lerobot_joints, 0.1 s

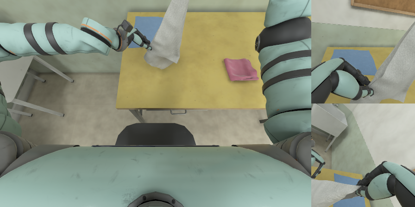R joints 82 34 -10 97 118 -135 63, 518 -92 1208, 8 9 -99, 68 73 12, 0, tips 12 39 104, 19 40 105, 3 41 107. L joints 80 63 -73 126 54 -53 142, 483 26 1002, 1 -77 -64, -99 -10 11, 0, tips 13 -30 106, 19 -41 105, 3 -41 107. Torso joints 230. Base. Head 0 63. Camera 126 0 1325, 32 0 -95, 0 -100 0
{"right_j1.pos": 82.3, "right_j2.pos": 34.1, "right_j3.pos": -10.2, "right_j4.pos": 97.2, "right_j5.pos": 118.1, "right_j6.pos": -135.4, "right_j7.pos": 62.6, "right_grip.pos": 0, "right_thumb_x.pos": 11.6, "right_thumb_y.pos": 38.7, "right_thumb_z.pos": 103.8, "right_index_x.pos": 18.8, "right_index_y.pos": 40.2, "right_index_z.pos": 104.9, "right_middle_x.pos": 2.9, "right_middle_y.pos": 41.4, "right_middle_z.pos": 107.0, "left_j1.pos": 79.6, "left_j2.pos": 63.1, "left_j3.pos": -72.9, "left_j4.pos": 126.2, "left_j5.pos": 53.8, "left_j6.pos": -52.5, "left_j7.pos": 141.7, "left_grip.pos": 0, "left_thumb_x.pos": 12.8, "left_thumb_y.pos": -29.7, "left_thumb_z.pos": 105.7, "left_index_x.pos": 18.5, "left_index_y.pos": -40.7, "left_index_z.pos": 105.1, "left_middle_x.pos": 3.2, "left_middle_y.pos": -40.9, "left_middle_z.pos": 107.1, "t1.pos": 230.0, "forward.pos": 0.0, "left.pos": 0.0, "turn_left.pos": 0.0, "pan.pos": -0.1, "tilt.pos": 63.0}

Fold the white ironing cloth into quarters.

{"right_j1.pos": 82.2, "right_j2.pos": 33.0, "right_j3.pos": -9.4, "right_j4.pos": 96.7, "right_j5.pos": 120.2, "right_j6.pos": -135.0, "right_j7.pos": 58.4, "right_grip.pos": 0, "right_thumb_x.pos": 17.7, "right_thumb_y.pos": 69.9, "right_thumb_z.pos": 84.5, "right_index_x.pos": 14.0, "right_index_y.pos": 16.8, "right_index_z.pos": 90.6, "right_middle_x.pos": 5.2, "right_middle_y.pos": 26.5, "right_middle_z.pos": 97.4, "left_j1.pos": 72.9, "left_j2.pos": 60.0, "left_j3.pos": -69.9, "left_j4.pos": 126.8, "left_j5.pos": 45.2, "left_j6.pos": -51.7, "left_j7.pos": 147.8, "left_grip.pos": 0, "left_thumb_x.pos": 17.8, "left_thumb_y.pos": -68.4, "left_thumb_z.pos": 83.9, "left_index_x.pos": 13.5, "left_index_y.pos": -17.1, "left_index_z.pos": 90.5, "left_middle_x.pos": 4.9, "left_middle_y.pos": -25.7, "left_middle_z.pos": 97.3, "t1.pos": 229.9, "forward.pos": 0.0, "left.pos": 0.0, "turn_left.pos": 0.0, "pan.pos": -0.1, "tilt.pos": 62.9}
